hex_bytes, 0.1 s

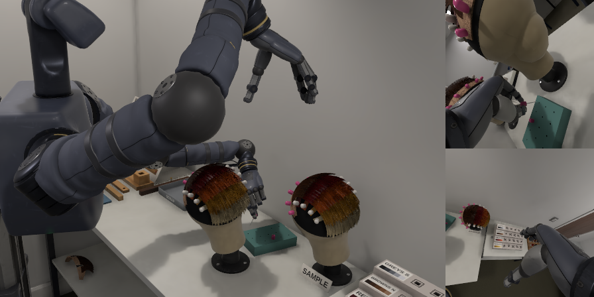R 115 231 896, 0 100 0, 98 0 21, 96, tips 15 -12 123, 21 106 124, 4 106 125, -13 107 122, -28 104 102. L 124 729 1327, 34 90 -26, 17 22 96, 0, tips 15 -35 124, 16 -57 125, 6 -45 63, -10 -41 57, -22 -41 52. Base. Camera 849, 1 36 93, 100 -3 0

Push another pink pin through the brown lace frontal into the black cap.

80080080080080080000080080080080080080080080080080080080080080080085380D7B58328CB780FFF8008008008008008008008008008008008007F87EA7EE800800800
